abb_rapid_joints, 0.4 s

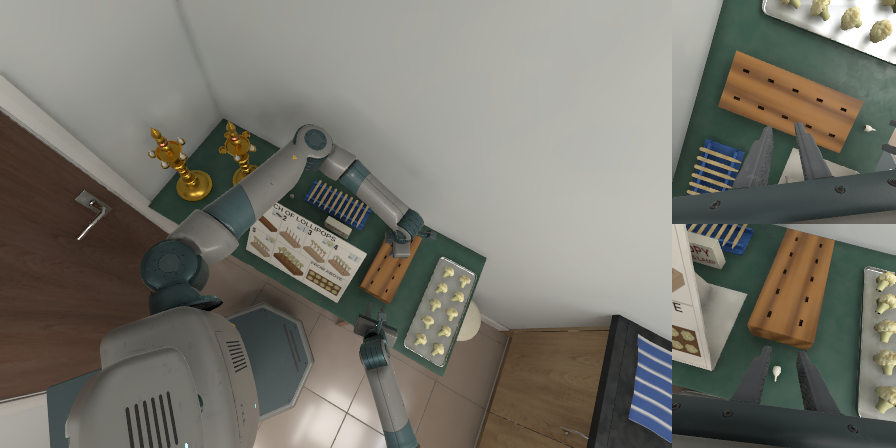R joints 54 29 -88 114 31 -61 44, 541 28 102, 38 43 -82, 75 -66 0, 38. L joints 83 36 -101 92 80 -70 38, 664 200 177, 10 -3 -99, -35 -94 0, 32. Torso joints 861. Base. Camera 284 30 1227, 19 29 -94, 93 -35 9
T_ROB_R: MoveAbsJ [53.6,28.7,-88.5,114.2,31.0,-61.3,43.6], vmax, fine, tool0;
T_ROB_R: g_MoveTo 38.0;
T_ROB_L: MoveAbsJ [83.4,35.8,-101.4,92.1,79.8,-70.4,38.4], vmax, fine, tool0;
T_ROB_L: g_MoveTo 32.1;
Set_torso [860.5];
Set_base [0.0,0.0,0.0];

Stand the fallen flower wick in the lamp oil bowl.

T_ROB_R: MoveAbsJ [50.0,27.8,-89.7,110.7,26.8,-58.2,43.6], vmax, fine, tool0;
T_ROB_L: MoveAbsJ [83.4,35.8,-101.4,92.0,79.8,-70.4,38.4], vmax, fine, tool0;
